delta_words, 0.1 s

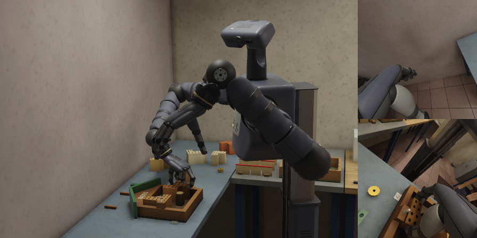R -19 728 1809, -1 100 -2, 94 1 -34, 60, tips 15 8 124, 24 82 126, 6 83 125, -10 42 56, -22 42 51. L -10 370 1145, 0 100 0, 100 0 6, 96, tips 15 12 123, 21 -106 124, 4 -106 125, -13 -107 122, -28 -104 102. Base. Camera 797, -1 24 97, 100 4 0

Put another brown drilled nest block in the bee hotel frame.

R right 1 up 8 away 4 tipaway 0 open 4t500498500i500504500m500504500r499500501l501499501 L right 0 B500500500
